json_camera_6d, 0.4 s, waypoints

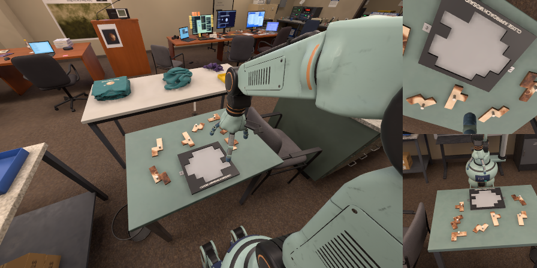R 110 31 543, 0 70 71, -93 26 -26, 142, tips 0 -82 147, 71 41 147, -71 41 147. Base. Camera 663, 0 -70 -71
{"arm": {"position": [0.110, 0.031, 0.543], "rotation": [0.369, 0.663, -0.651, -0.930, 0.264, -0.257], "gripper": 0.142, "thumb": [0.000, -0.082, 0.147], "index": [0.071, 0.041, 0.147], "middle": [-0.071, 0.041, 0.147]}, "base": [0.000, 0.000, 0.000]}

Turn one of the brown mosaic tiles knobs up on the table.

{"arm": {"position": [0.109, 0.031, 0.543], "rotation": [0.369, 0.663, -0.651, -0.930, 0.264, -0.258], "gripper": 0.142, "thumb": [0.000, -0.082, 0.147], "index": [0.071, 0.041, 0.147], "middle": [-0.071, 0.041, 0.147]}, "base": [0.040, -0.062, 0.066]}
